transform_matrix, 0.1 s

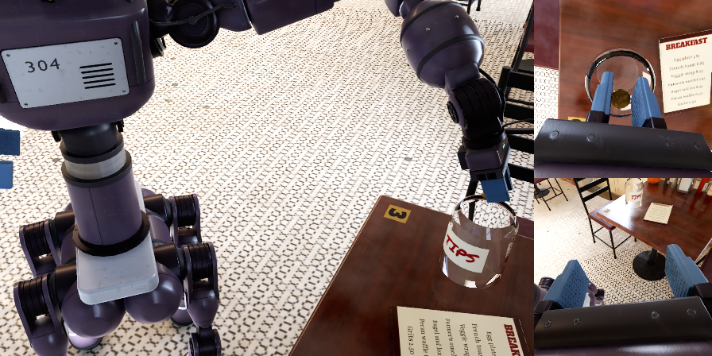R 453 -87 363, 3 97 -26, 99 0 12, 94. L 553 699 200, 31 32 -90, 71 -70 0, 25. Camera 1154 76 782, -77 24 -59, 30 95 0
right matrix: -0.119 0.992 0.034 0.453 0.258 -0.003 0.966 -0.087 0.959 0.123 -0.255 0.363; gripper: 0.094
left matrix: 0.628 0.713 0.311 0.553 0.639 -0.701 0.316 0.699 0.444 0.000 -0.896 0.200; gripper: 0.025

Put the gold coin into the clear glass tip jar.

right matrix: -0.118 0.992 0.034 0.453 0.258 -0.003 0.966 -0.087 0.959 0.123 -0.255 0.363
left matrix: 0.629 0.713 0.311 0.551 0.639 -0.701 0.317 0.695 0.444 0.000 -0.896 0.170; gripper: 0.020
